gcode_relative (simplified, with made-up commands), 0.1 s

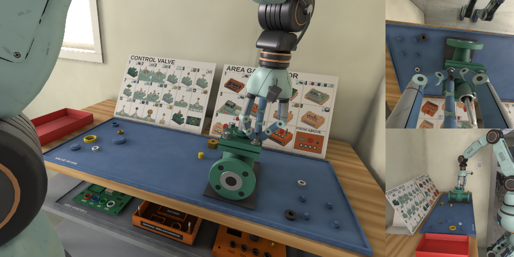R 377 -236 1034, 0 1 -100, 38 92 1, 11, tips 0 -12 146, 14 7 147, -11 7 146. Base. Camera -106 -242 1238, 86 30 -41, 36 -93 6

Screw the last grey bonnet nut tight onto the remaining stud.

G91 G1 X-0.1 Y0.1 Z-2.2 A0.0 B0.0 C0.0 S0.1
M100 (middle) -1.1 -1.3 0.6
